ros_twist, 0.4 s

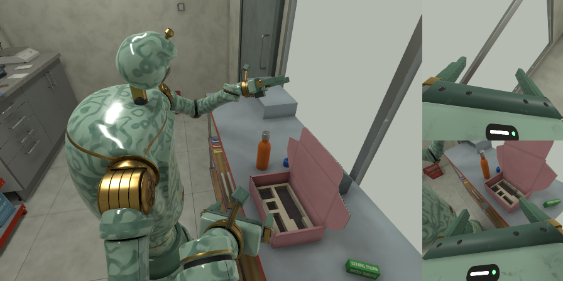R 324 -268 280, 40 76 -52, 90 -42 8, 110. L 552 208 397, 87 -35 36, -48 -79 38, 110. Base. Camera 248 -584 722, 3 81 -59, 100 -6 -4

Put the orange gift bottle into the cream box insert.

right_twist: {linear: {x: 0.000, y: 0.000, z: 0.000}, angular: {x: 0.00, y: 0.00, z: 0.00}}
right_gripper: {position: 0.110}
left_twist: {linear: {x: -0.077, y: 0.034, z: -0.075}, angular: {x: 0.10, y: -0.42, z: -0.09}}
left_gripper: {position: 0.110}
cmd_vel: {linear: {x: 0.000, y: 0.000}, angular: {z: 0.000}}
